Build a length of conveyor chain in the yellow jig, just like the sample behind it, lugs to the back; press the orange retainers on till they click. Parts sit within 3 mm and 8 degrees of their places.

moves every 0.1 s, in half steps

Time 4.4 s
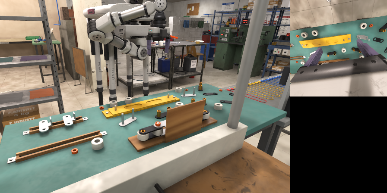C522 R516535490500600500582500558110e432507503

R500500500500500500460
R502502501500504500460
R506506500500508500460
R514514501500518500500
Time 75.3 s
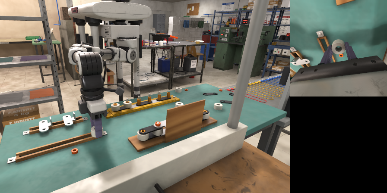C522 R458583377500600500550500414039e425532460

R523434556
R533462580
R540484595
R543498603
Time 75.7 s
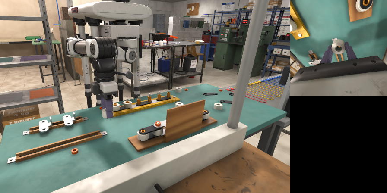C522 R466575394499600499550500414039e416526467

R545502604
R545502604
R545502604
R545502604
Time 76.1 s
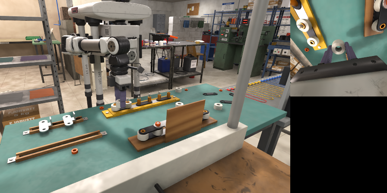C522 R475575415500600499550500414039e408524474

R544500606
R544502606
R545502604
R546502602
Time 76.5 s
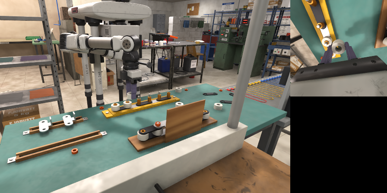C522 R483576435500600499550500414039e404522478

R543502599
R535506581
R525508557
R515510532
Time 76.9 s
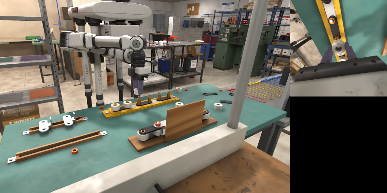C522 R491577452500600500550500414039e405520479

R507508516
R502506505
hold
hold
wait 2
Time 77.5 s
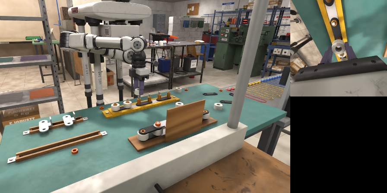C522 R491578453500600500550500414039e405520479

R499514497
R499528497
R498534499
R500532500
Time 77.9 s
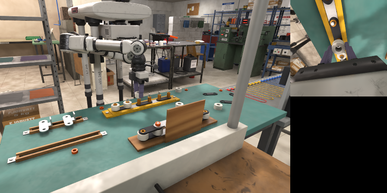C522 R491582453500600500550500414039e404522478

R500536500
R500538500
R500536500
R500526500
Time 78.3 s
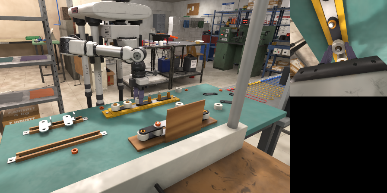C522 R491590453500600500550500414039e404526477

R500514500
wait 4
R500500500
hold
hold
hold
R500500500500500500516
hold
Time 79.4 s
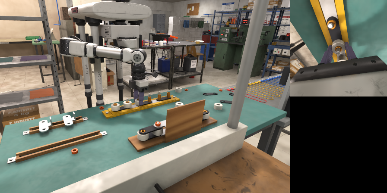C522 R491591453500600500550500414039e404526477

hold
hold
hold
hold
R500496500
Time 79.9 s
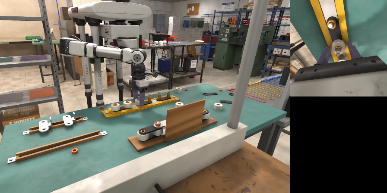C522 R491591453500600500550500414055e404526477

R500486500
R502468501
R504442501
R513430501
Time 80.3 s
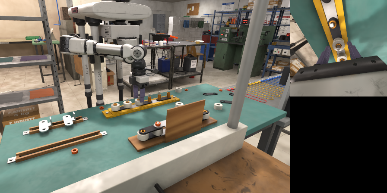C522 R491585453500600500550500414055e405523478

R534440501
R560462500
R584484501
R598498502
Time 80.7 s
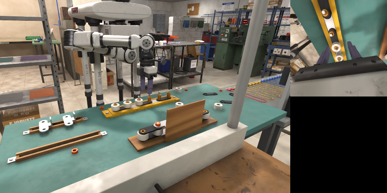C522 R503576453500600500550500414055e415517470

R604502503
R605504501
R605504501498500499500
R603508502
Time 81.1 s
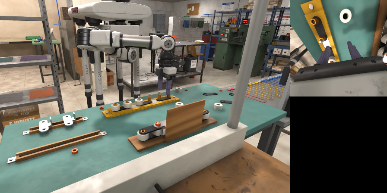C522 R525576454499600500550500414055e436515459

R596514502
R579520501
R553520502
R530516501
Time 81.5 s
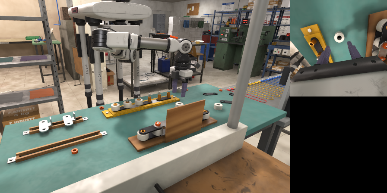C522 R542580454499600500550500414055e452516453

hold
hold
R500500500
hold
hold
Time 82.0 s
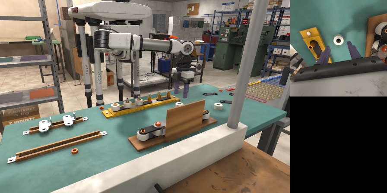C522 R543581454500600500550500414055e454516453

hold
R500508500
R500520500
R500540500
R500554500
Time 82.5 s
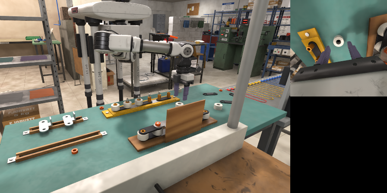C522 R543585454500600500550500414055e454518452

R500556500502500501500
R501546498
R498532499
R500520500
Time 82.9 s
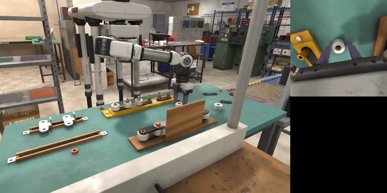C522 R543595454499600500550501414055e455523451

R500510500
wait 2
R500500500500500500460
R500500500500500500460
R500500500500500500460
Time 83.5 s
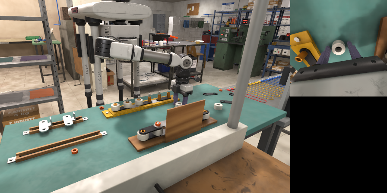C522 R543597454499600500550501414055e455524450

hold
R500500500500500500460
R500500500500500500490
R500500500500500500490
R500500500500500500490
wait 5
R500484500
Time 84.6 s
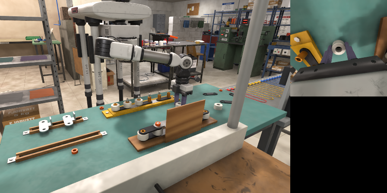C522 R543597454499600500550501414039e455524450

R498466499
R496436500
R488416504
R462420509
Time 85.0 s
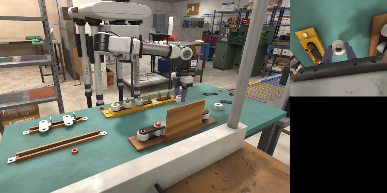C522 R542584454500600500550500414039e453518452

R437438513500500500500
R412464517
R396486519500500500500
R391498519
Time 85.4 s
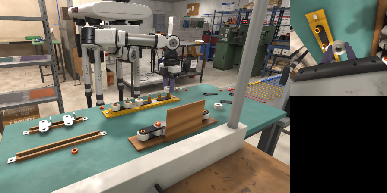C522 R528576457500600500550500414039e435514459

R395502521
R414506517
R437510512
R465510506
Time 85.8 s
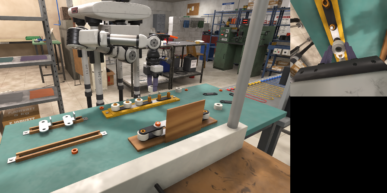C522 R507576461500600500550499413039e417516469

R486510503
hold
R500502500
hold
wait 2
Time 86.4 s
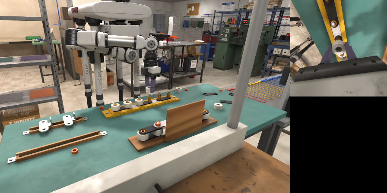C522 R505578461500600500550500413039e415516470

R500514500
R497530501
R497534501
R500532500
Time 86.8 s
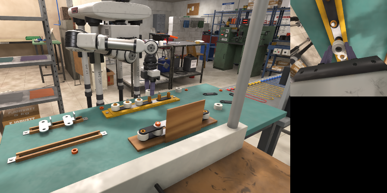C522 R505582461500600500550500414039e415519469

R501536498
R500538500
R500534500
R500526500
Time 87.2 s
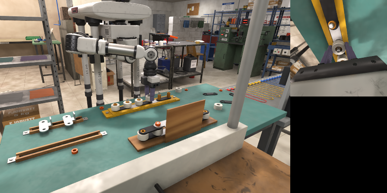C522 R505590461500600500550500413039e416522468

R500514500
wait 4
R500500500
hold
hold
hold
R500500500500500500516
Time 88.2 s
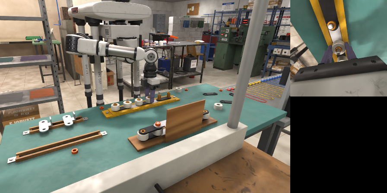C522 R505591461500600500550500414039e416522468

hold
hold
hold
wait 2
R500496500
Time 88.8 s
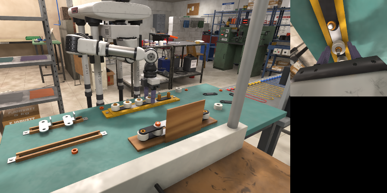C522 R505591461500600500550500414055e416522468

R500484500
R499464502
R502438505
R514428514
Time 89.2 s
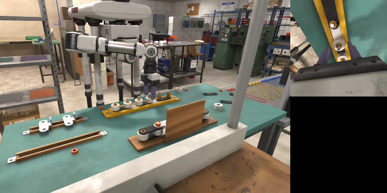C522 R505586462500600500550500414055e415519469

R532442534
R551466555500500500500
R564488571e569486461
R571500580e585506448
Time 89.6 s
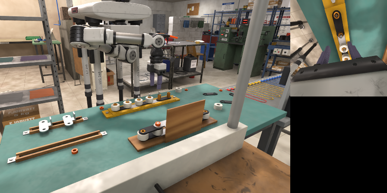C522 R515575472500600499550499413055e425513465

R575504582e598504449
R575502582e611490460
R574502583e617504460
R576502584e623508467
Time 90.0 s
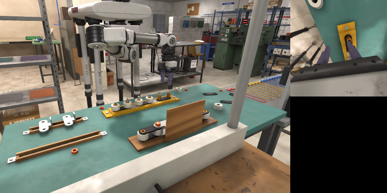C522 R531576490500600499550500413055e448513455

R577504582e626496481
R573506581e627500490
R570514577e626524492
R560520567e608524500
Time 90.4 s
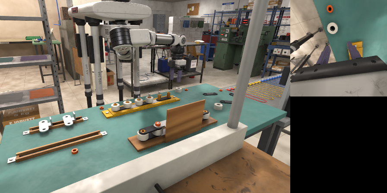C522 R546578507499600499550500413055e476515452

R542520545e573512505
R523516524
R509508510501498498500
hold
